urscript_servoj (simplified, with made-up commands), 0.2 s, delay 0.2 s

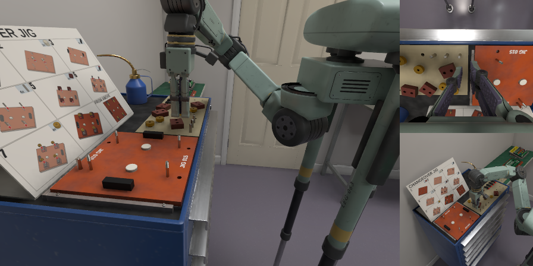R joints 55 115 -55 115 -51 107 -106, 550 77 84, 1 1 -100, -1 100 1, 17. Torso joints 574. Base. Camera 448 582 260, 9 -90 -43, -99 -11 3
servoj([0.9524, 2.0007, -0.9521, 2.0129, -0.8947, 1.8660, -1.8418])
rq_move(220)
set_torso([0.574])
set_base([0.000, 0.000, 0.0000])

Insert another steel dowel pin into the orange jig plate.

servoj([1.0061, 1.9676, -0.9230, 2.0673, -0.8795, 1.8801, -1.8392])
